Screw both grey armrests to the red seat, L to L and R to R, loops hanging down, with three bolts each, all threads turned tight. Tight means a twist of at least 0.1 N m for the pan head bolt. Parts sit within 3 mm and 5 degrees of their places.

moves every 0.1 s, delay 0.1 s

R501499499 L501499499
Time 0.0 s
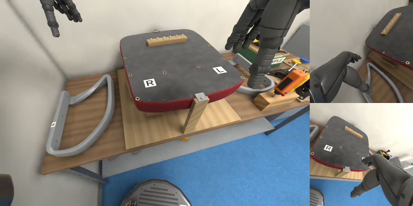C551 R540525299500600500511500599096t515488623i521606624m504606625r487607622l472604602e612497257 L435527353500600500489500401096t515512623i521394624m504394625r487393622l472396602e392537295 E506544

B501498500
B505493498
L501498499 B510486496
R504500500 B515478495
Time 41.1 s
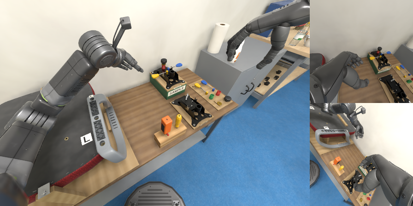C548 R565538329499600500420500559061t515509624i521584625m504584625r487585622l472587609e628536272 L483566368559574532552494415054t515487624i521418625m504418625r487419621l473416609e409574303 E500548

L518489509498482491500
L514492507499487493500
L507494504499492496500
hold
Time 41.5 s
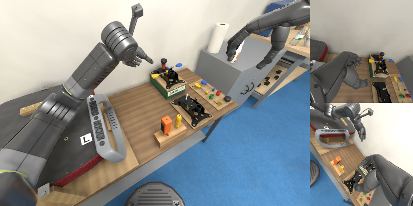C548 R565538329499600500420499559061t515509624i521584625m504584625r487585622l472587609e628536272 L491561373559568544571483431054t515487624i521418625m504418625r487419621l473416609e422572309 E500548

hold
hold
hold
hold
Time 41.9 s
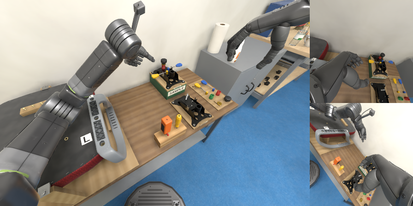C548 R565538329499600500420500559061t515509624i521584625m504584625r487585622l472587609e628536272 L491560373558567546573482434054t515487624i521418625m504418625r487419621l473416609e424571309 E500548

hold
L498500499
hold
hold
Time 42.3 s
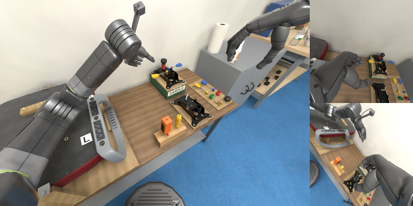C548 R565538329499600500420499559061t515509624i521584625m504584625r487585622l472587609e628536272 L491561373558567545572482433054t515487624i521418625m504418625r487419621l473416609e424572309 E500548

L498499499
hold
B500501501
B500503506
B499507514
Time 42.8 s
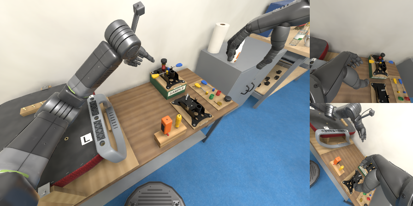C548 R565538329499600500420499559061t515509624i521584625m504584625r487585622l472587609e628536272 L491561373558567545572482433054t515488624i521418625m504418625r487419621l473416609e424572309 E500548

B499512523
B499517531
L496499499500500499500 B498521539
B497525546
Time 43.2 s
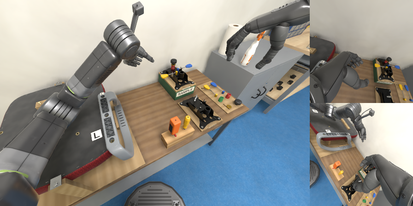C548 R564538329499600500420499559061t515509624i521584625m504584625r487585622l472587609e628536270 L490561373558567545572482433054t515488624i521418625m504418625r487419621l473416609e425572310 E500548

B497529554
B496532561
B496535567
B495538571
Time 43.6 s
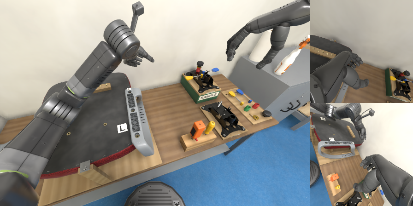C548 R565538329499600500420499559061t515509624i521584625m504584625r487585622l472587609e630536269 L491561373559567545572482434054t515487624i521418625m504418625r487419621l473416609e427572311 E500548

B495540575
B494541578
B494542580
B494543582
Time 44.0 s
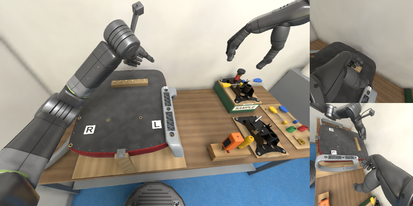C548 R565538329499600500420500559061t515509624i521584625m504584625r487585622l472587609e631536268 L491561373559567545572481433054t515487624i521418625m504418625r487419621l473416609e428572311 E500548

B494544583
B494543581
B494543580
B494541578
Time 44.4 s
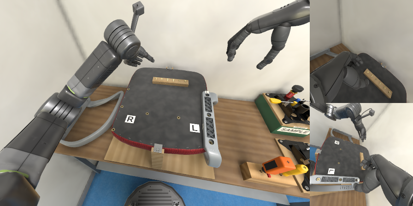C548 R565538329499600500420500559061t515509624i521584625m504584625r487585622l472587609e632536268 L491561373559567545572481433054t515487624i521418625m504418625r487419621l473416609e428572311 E500548

L500498498 B495539575
B495537571
B496535566
B496531559
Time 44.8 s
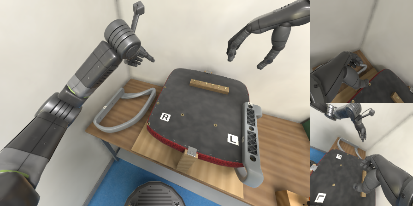C548 R565538329499600500420500559061t515509624i521584625m504584625r487585622l472587609e631536268 L491561373559567545572481433054t515487624i521418625m504418625r487419621l473416609e428572311 E500548

B497528553
B497525546
B498520538
B498516530
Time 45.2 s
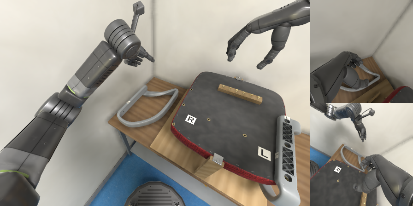C548 R565538329500600500420500559061t515509624i521584625m504584625r487585622l472587609e630536270 L491561373559567545572481433054t515487624i521418625m504418625r487419621l473416609e427572310 E500548

B499511522
B500507513
hold
hold
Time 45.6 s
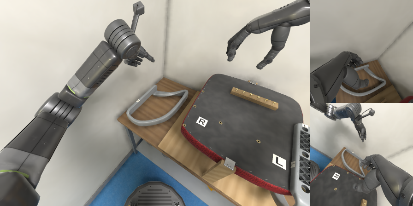C548 R565538329500600500420500559061t515509624i521584625m504584625r487585622l472587609e629536272 L491561373559567545572481433054t515487624i521418625m504418625r487419621l473416609e425572309 E500548

hold
hold
hold
hold
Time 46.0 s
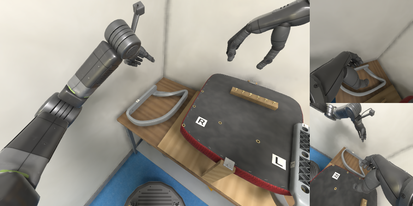C548 R565538329499600500420499559061t515509624i521584625m504584625r487585622l472587609e628536272 L491561373559567545572482433054t515487624i521418625m504418625r487419621l473416609e424572309 E500548

hold
hold
hold
hold
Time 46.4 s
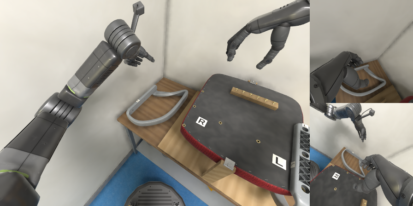C548 R565538329499600500420499559061t515509624i521584625m504584625r487585622l472587609e628536272 L491561373559567545572482433054t515487624i521418625m504418625r487419621l473416609e424572309 E500548

R498501499e499506503 L499501499e505508500
R498508499e497518509 L498508499e514524499
R498516499e495531512 L499517499e521539498
R499523500e495537512 L500524499e524546497
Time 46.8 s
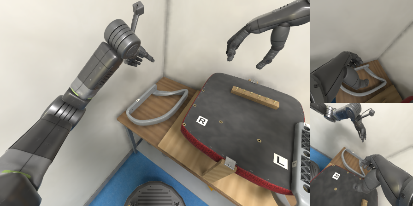C548 R565539329499600500420499560061t515509624i521584625m504584625r487585622l472587609e627537273 L491561373559567545572481433054t515487624i521418625m504418625r487419621l473416609e426574309 E500548

R499528500e496539511 L500528500e524548496
R499526499e497536510 L499525499e521542497
R499522498e497532509 L498523499e519537498
R498520498e496530510 L498521499e520535498
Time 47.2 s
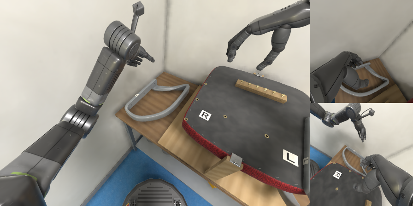C549 R565540327499600500420499560061t515509624i521584625m504584625r487585622l472587609e626543275 L491562371559567545572481433054t515487624i521418625m504418625r487419621l473416609e435583305 E500548

R498519499e496529510 L499519499e522533499
R499515499e495527512 L500515498e524530500
R499509498e494522513 L500509498e526525501
R499501497e495511509 L499501498e521513499
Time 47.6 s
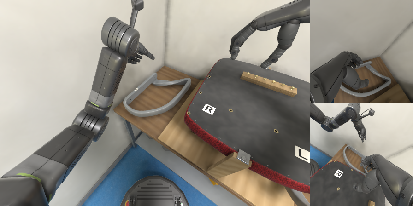C551 R565538324499600500420499559061t515509624i521584625m504584625r487585622l472587609e624546277 L491561368559567545572481434054t515487624i521418625m504418625r487419621l473416609e444587302 E500548

Le511504498
hold
hold
hold
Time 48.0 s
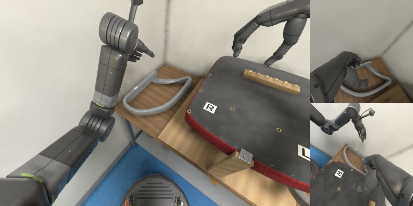C551 R565537323499600500420499559061t515509624i521584625m504584625r487585622l472587609e623547279 L491559368559567545572482434054t515487624i521418625m504418625r487419621l473416609e450589301 E500548

R499500500e503497496
Re507491490
Re509485486
Re510483483
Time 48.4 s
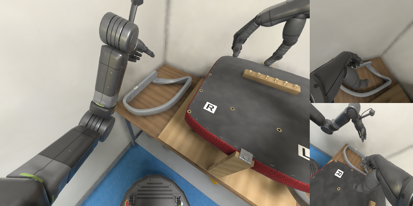C551 R565537324499600500420500559061t515509624i521584625m504584625r487585622l472587609e624545277 L491559368559567545573482434054t515487624i521418625m504418625r487419621l473416609e450589301 E500548

Re509482483
Re508485485
Re506486486 Le501501500
Re505486486
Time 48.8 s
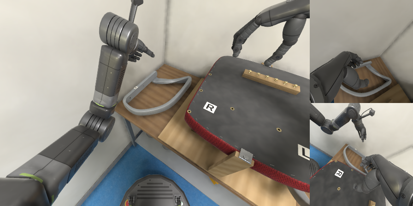C551 R565537324499600500420500559061t515509624i521584625m504584625r487585622l472587609e628538271 L491559368559567545572482434054t515487624i521418625m504418625r487419621l473416609e450589301 E500548

Re504485487
Re504487487
Re503489489
hold
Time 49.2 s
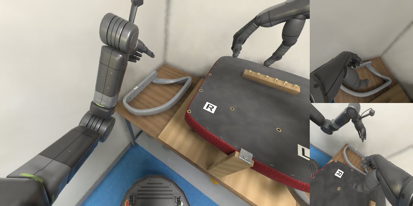C551 R565537324499600500420500559061t515509624i521584625m504584625r487585622l472587609e629532265 L491559368559567545572482434054t515487624i521418625m504418625r487419621l473416609e450589301 E500548

hold
hold
L490505507t500498500i500501500r500501500l499501500e483499501
L481511516t500494500i500503500m500501500e466497502
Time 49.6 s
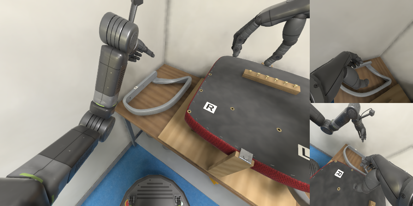C551 R565537324499600500420499559061t515509624i521584625m504584625r487585622l472587609e630531264 L491559368559567545572482433054t515487624i521418625m504418625r487419621l473416609e450589301 E500548

L471517524t500498500i500501500e453496501
L468523527501500500500t500501500e452496497
L469531525e463505491
L475539520500499500500e476514486
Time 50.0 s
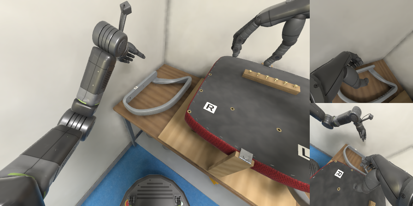C551 R565537324499600500420499559061t515509624i521584625m504584625r487585622l472587609e630531264 L480568379558567546573482434051t515485624i521420625m504419625r487419621l472417609e433588301 E500548

L484546513
L490548508
L492550505
L492551504
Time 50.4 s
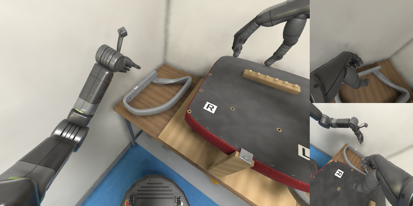C551 R565537324499600500420499559061t515509624i521584625m504584625r487585622l472587609e630531264 L473588384558567546573482434052t515486624i521420625m504419625r487419621l472417609e426595294 E500548

L492551504e494518481
L493550504e494515482
L494540503
L496528501
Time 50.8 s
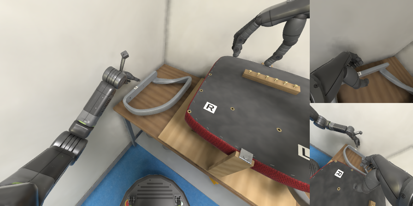C551 R565537324499600500420499559061t515509624i521584625m504584625r487585622l472587609e630531264 L471609386558567546573482434052t515486624i521420625m504419625r487419621l472417609e424604286 E500548

L497514500
hold
hold
L501506502
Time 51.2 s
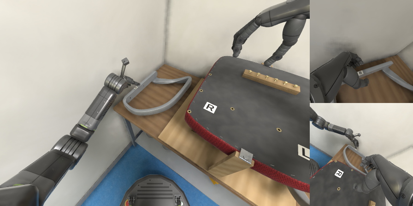C551 R565537324499600500420499559061t515509624i521584625m504584625r487585622l472587609e630531264 L470615387558567546573482434052t515486624i521420625m504419625r487419621l472417609e423606283 E500548

L502513505
L503518507
L503519507
L503520507
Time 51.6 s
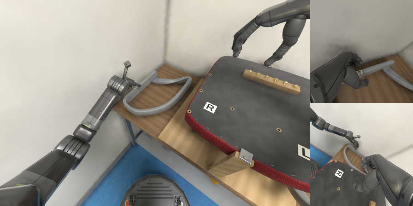C551 R565537324499600500420499559061t515509624i521584625m504584625r487585622l472587609e630531264 L471621390558567546573482434052t515486624i521420625m504419625r487419621l472417609e425606283 E500548

L503519506
L503518506
L502518506
L502514504e503499502
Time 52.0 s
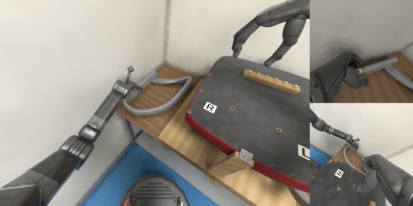C551 R565537324499600500420499559061t515509624i521584625m504584625r487585622l472587609e630531264 L473630393558567546573482434052t515486624i521420625m504419625r487419621l472417609e429607284 E500548

L501510503
L499504501
hold
L499499499
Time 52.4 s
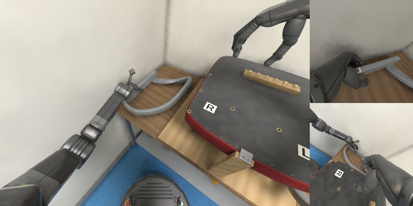C551 R565537324499600500420499559061t515509624i521584625m504584625r487585622l472587609e630531264 L474634394558567546573482434052t515486624i521420625m504419625r487419621l472417609e430607284 E500548

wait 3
Lt500495500i500505500m500505500r500505500l500504500
hold
Li500505500r500505500l500504500
Lt500496500i500505500m500505500r500505500l500504500
